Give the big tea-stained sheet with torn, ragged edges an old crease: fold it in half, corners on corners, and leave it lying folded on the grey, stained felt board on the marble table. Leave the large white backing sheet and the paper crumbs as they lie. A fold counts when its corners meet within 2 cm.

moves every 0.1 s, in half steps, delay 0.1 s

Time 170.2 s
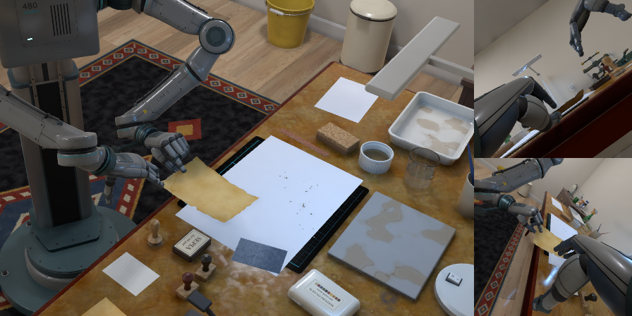C540 R456747520507600505581491558093t515490622i521603619m504605623r487605619l472602598e362682540 L482767563561553441462585537000t516461622i516437622m506464587r491469579l482468571e501707631

Rt545535498i502519490m500512497r499507497l499502499 Lt500496498i500498500m500500499r500500499l500499500
Rt559565481i504527483m500531486r498519490l496506496 Lt500491497i500503500m500501497r500501497l501500498
Rt542585461i505529477m500537479r496527482l492512490 Lt501488495i501507499m500502496r500501496l502501496
Rt504582454m501526484r496527479l491514488 Lm500502496r500501496l502501496
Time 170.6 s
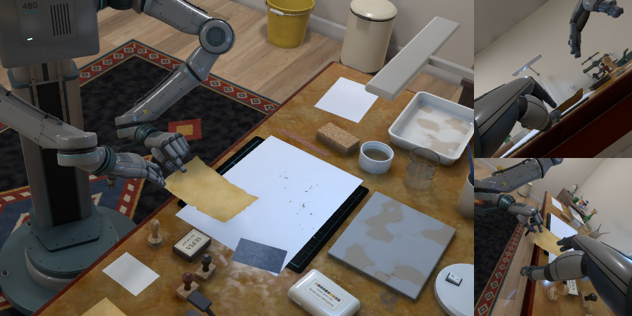C540 R456747520507600505581491558078t568532616i524625607m504625616r486618614l469605596e362682540 L482767563561553441462585537000t516457621i516437622m506463586r491469578l482468569e501707631

Rt481557466i502510489m501513489l492513486 Lt500492497i501506499m500502496r500501496l502501496
Rm500507493l496508491 Lt500491497i501506499m501502496r500501496l501501496
Rt487509497i500502498m500506494r500502498 Lm501502496r500501496l501501496
Rt494503500i500501499m500504496r500502498 Lt500489497i501508498m501502496r500501496l501501496
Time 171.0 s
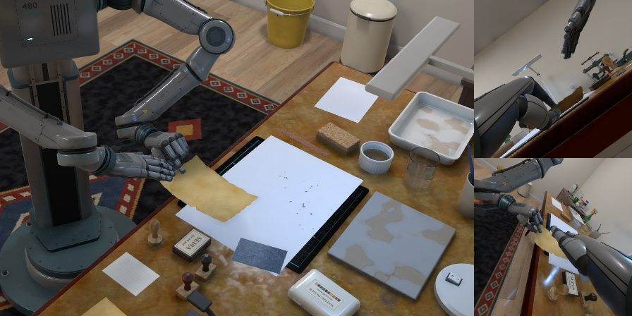C540 R456746520507600505581491558026t560602574i527640593m504647600r483639596l461620582e362682540 L482767563561553441462585537000t517455620i516441622m506464584r492470573l483470564e501707631

Lt499488497m500502496r500501496l501500497
Lt499488496i501509498r500501496l501500497
Ri500500499r500501498 Lt499487495m500502496r500501496
Rt501500500i500499500 Li501510497m500502496r500501496
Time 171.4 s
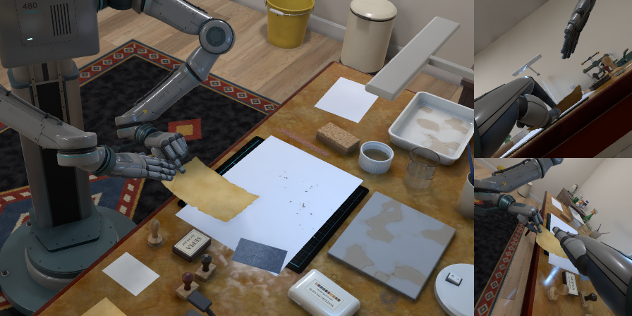C540 R456746520507600505581491558026t556604574i527640592m505649597r483641594l461620581e362682540 L482767563561553441462585537000t517454622i516441622m506463584r492472569l484470560e501707631

Rt504497500 Lr500500496l500499499
Rt504495501 Lm501502496
Rt504496501 Lr500500497l500499499
Rt505497501i500501500 Lm501501496r500500497
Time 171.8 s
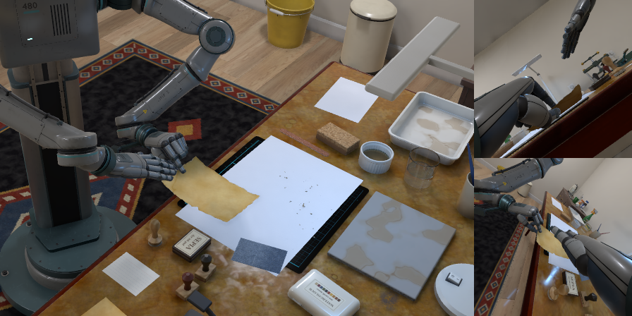C540 R456747520507600505581491558030t562600575i527639592m505649597r483641593l461620581e362682540 L482767563561553441462585537000t517453621i516440622m506463583r492472566l484469557e501707631

Rt505498501
Rt505498501
Rt505497500 Lm500501496r500499498
Rt505497500
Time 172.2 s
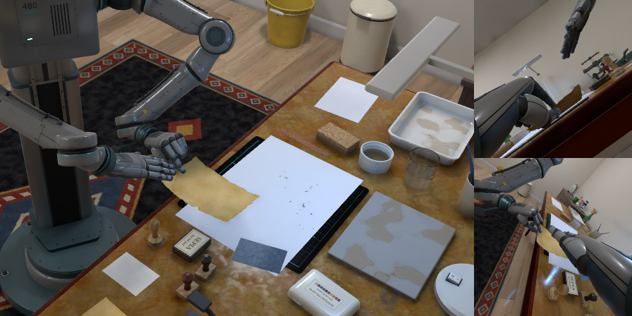C540 R456747520507600505581491558033t567597576i527641592m505649597r483641593l461620581e362682540 L482767563561553441462585537000t517453621i516440622m506463582r492472565l483469557e501707631

Rt504496499 Lr500499498
Rt504497500 Lm501501496
Rt505497500
Rt505498500 Lm501501496
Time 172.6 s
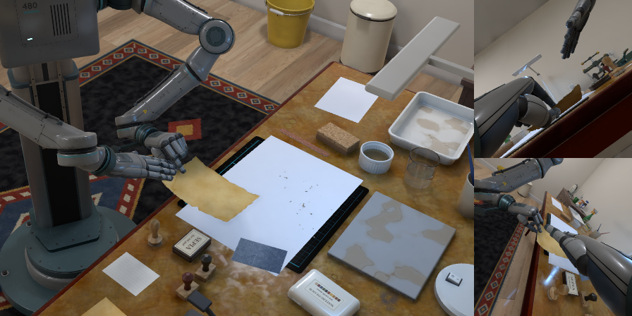C540 R456746520507600505581491558037t572593575i527640592m505649597r483641593l461620581e362682540 L482767563561553441462585537000t517453621i516440622m506463581r492471564l483469556e501707631

Rt505497499 Lm500501496
Rt504496498
Rt504497494 Lm500501496
Rt509493493 Li502511497m500501496
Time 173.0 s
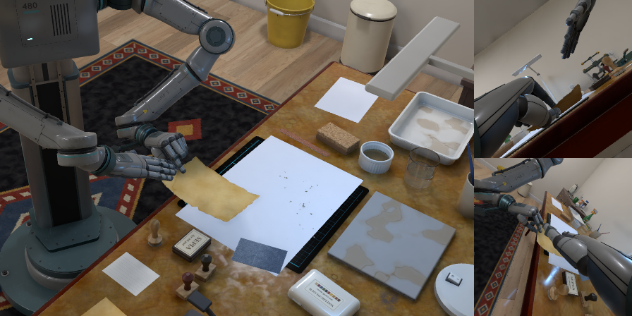C540 R456746520507600505581491558039t577591574i527640592m505649597r483641593l461620581e362682540 L482767563561553441462585537000t517453621i516439622m506463579r492471564l483469556e501707631

Rt520483494
Rt522476497
Rt521474497 Lm501501497
Rt518473494
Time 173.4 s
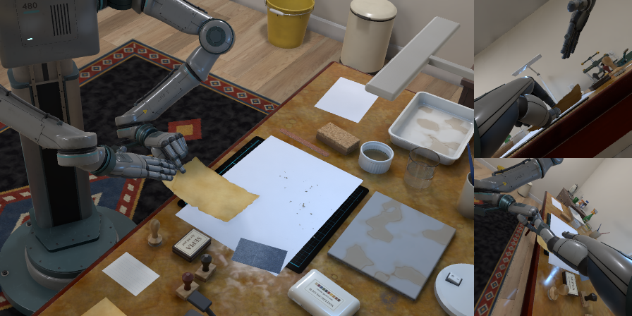C540 R456746520507600505581491558058t598572568i527640592m505649597r483641593l461620581e362682540 L482767563561553441462585537000t517453621i516439622m506463576r492471564l483469556e501707631

Rt514475493 Lm501502498
Rt512475491 Lm500502498
Rt510475487
Rt508475486 Lm500501497
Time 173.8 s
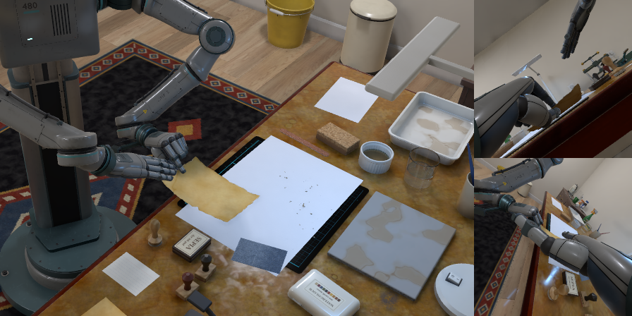C540 R456746520507600505581491558088t615542560i527640592m505649597r483641593l461620581e362682540 L482767563561553441462585537000t517453621i516439622m506464576r492471564l483469556e501707631

Rt506476483
Rt503476481
R502502501 L499500502m500501498
R506516502497500497500t500491491 L489498507
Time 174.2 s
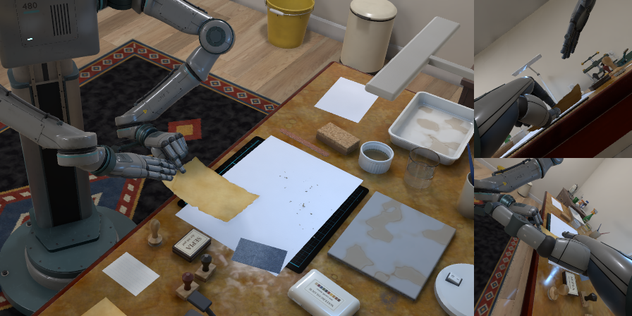C540 R456747520507600505581491558093t623513539i527640592m505649597r483641593l461620581e362682540 L482767563561553441462585537000t517453621i516439622m506465574r492471564l483469556e501707631

R513530503495500493500 L480498515m501502498e499518517
R517538504495500493500t500499499 L476498517e498526527
R519538505494502492500 L475498518m501501498e497530532
R519540505494502492500 L475498518m500501497e495530532
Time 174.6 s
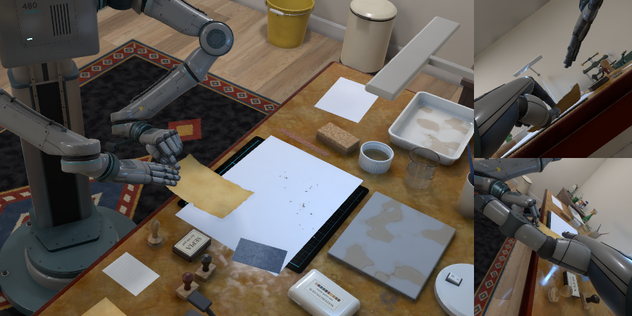C540 R459753521511599502580490559093t623508534i527640592m505649597r483641593l461620581e363685540 L478767566561553441462585537000t517453621i516439622m507465574r492471564l483469556e501710634

R516536503494500492500 L475498518e493530531
R517538504494500492500 L473500517e492530529
R517538504492500494500 L475502518e490530531
R517540504492500494500 L475502518e489530530
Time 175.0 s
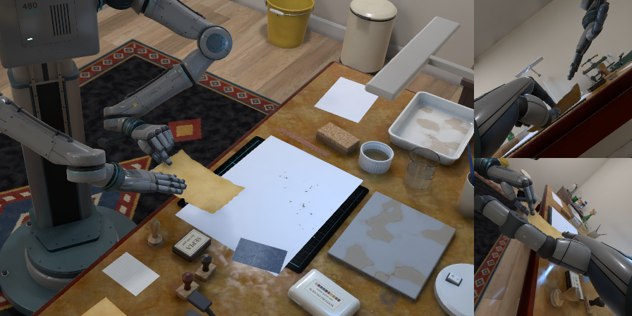C540 R463761522517599497580488559093t623508534i527640592m505649597r483641593l461620581e364690541 L472767570561553441462585537000t517453621i516439622m506466573r492471564l483469556e499717641

R517540504494500492500 L475500518e488526524
R517538504494500492500 L475500518e487524523
R516538503495500493500 L475502518e485526524
R510524503497500495500 L483502512e490518518
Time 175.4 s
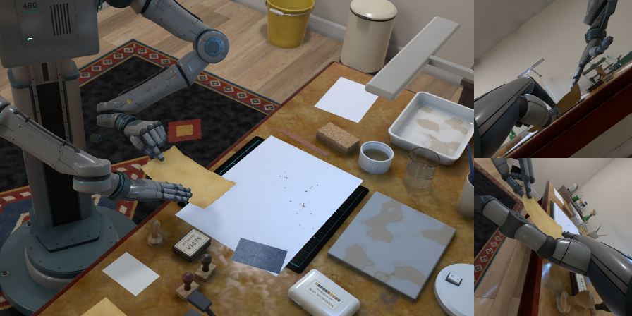C540 R467770522522597493579487560093t623508534i527640592m505649597r483641593l461620581e367696543 L466767574561553441462585537000t517453621i516439622m506466573r492471564l483469556e497723646

L495500503
R500500500 Lm501501498
hold
R502500501
R508504509 L496500505
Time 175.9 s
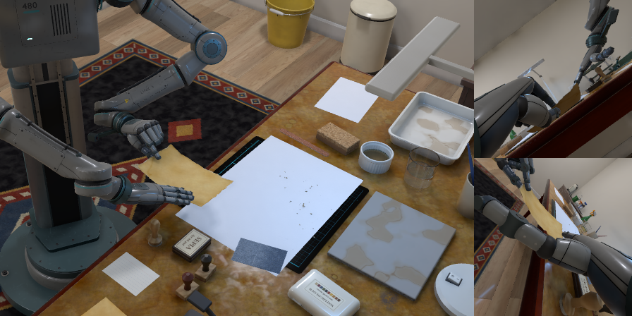C540 R468772523524597492579486560093t623508534i527640592m505649597r483641593l461620581e367698543 L465767574561553441462585537000t517453621i516439622m507466573r492471564l483469556e495725649

R513510519 L491500508
R515516523 L488500508
R512518520 L489500507
R508520512 L492500504e494510511
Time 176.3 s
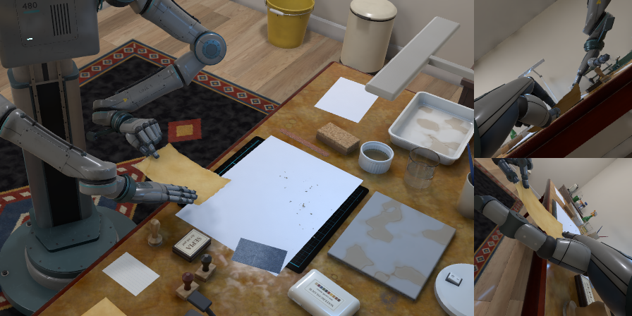C540 R471774526524597492579486560093t623508534i527640592m505649597r483641593l461620581e369699544 L463767576561553441462585537000t517453621i516439622m507466573r492471564l483469556e495726650

R503522505
R502522501
R500516500
R500510500
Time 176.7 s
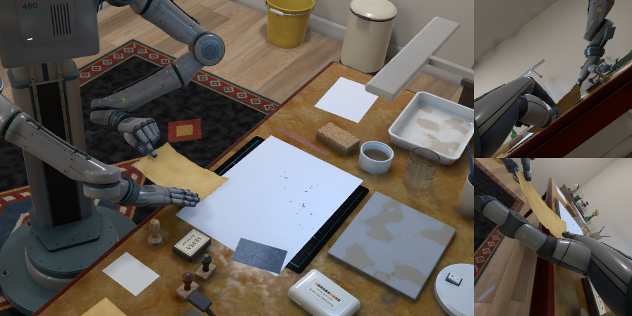C540 R472778528524597492579486560093t623508534i527640592m505649597r483641593l461620581e371702546 L462767576561553441462585537000t517453621i516439622m507466573r492471564l483469556e494727651

hold
hold
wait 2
R500502500
hold
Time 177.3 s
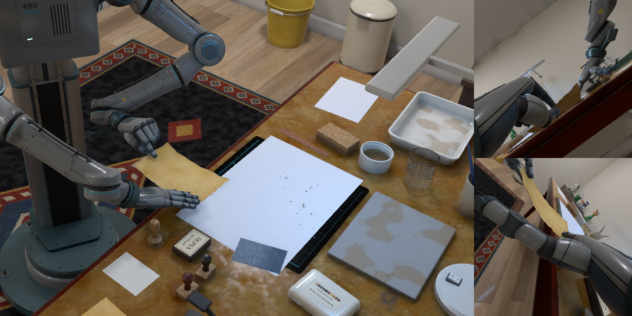C540 R472779528524597492579486560093t623508534i527640592m505649597r483641593l461620581e371703546 L462767576561553441462585537000t517453621i516439622m507466573r492471564l483469556e494727651

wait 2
R500502500
hold
R500502500
R500502500
hold
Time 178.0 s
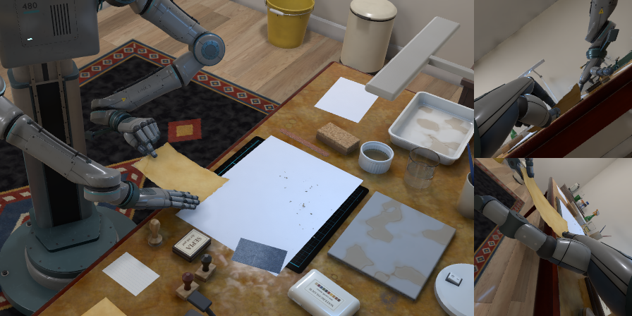C540 R472780528524597492579486560093t623508534i527641591m505650597r483641593l461620581e371703547 L462767576561553441462585537000t517453621i516439622m507466573r492471564l483469556e494727651

hold
R500502500
R500504500
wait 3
L505494497507500511500
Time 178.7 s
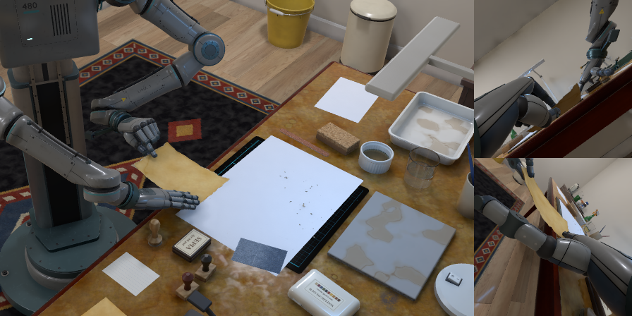C540 R472780528524597492579485560093t623508534i526641591m504650597r483641593l461620581e371704547 L462767576561553441462585537000t517453621i516439622m507466573r492471564l483469556e494727651

L511488493514500521500
L512484492517500527500
L512484492518500525500
L513486490518502525500
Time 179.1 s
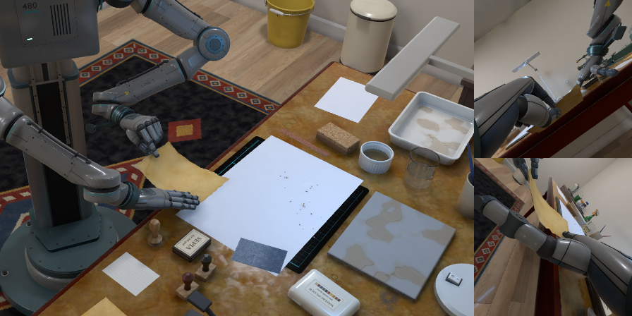C540 R472780528524597492579485560093t623508534i526641591m504650596r483641593l461620581e371704547 L464765575553565446452576544000t517453621i516439622m507466573r492471564l483469556e498721649

L514486489518502525500
L516486490520500526500
L516488490520500526500
L517490488517500527500
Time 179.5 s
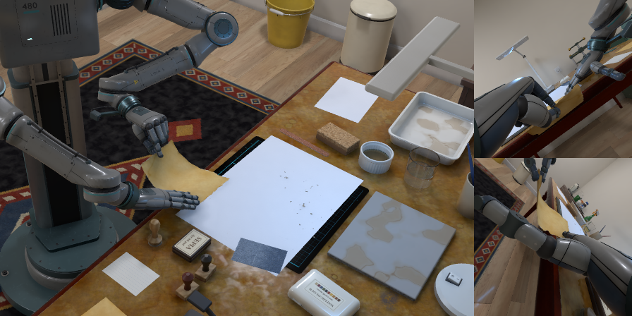C540 R472780528524597492579485560093t623508534i526641591m504650596r483641593l461620581e371704547 L466763573539581456439559553000t517453621i516439622m507466573r492471564l483469556e503710650

L519490487517500527500
L517490486518500525500
L517490486518500525500
L517488488520502526500
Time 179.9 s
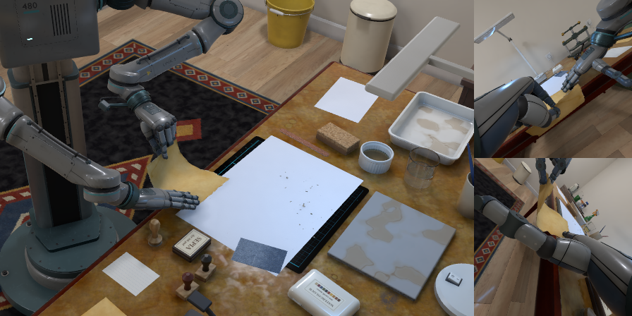C540 R472780528524597492579485560093t623508534i526641591m504650596r483641593l461620581e371704547 L470761571523592467429539559000t517453621i516439622m507466573r492471564l483469556e505702655

L518486491520502526500
L518484491518500525500
L520484488517500527500
L520486488517500527500
